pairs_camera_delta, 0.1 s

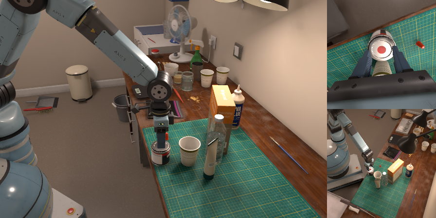R -11 115 893, 0 85 53, -8 -53 84, 49. Camera 678, 0 -85 -53

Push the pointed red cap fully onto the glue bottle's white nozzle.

position x=-2 y=-18 z=+12 rotation rx=+0.0 ry=+0.8 rz=-1.3 grip=-4
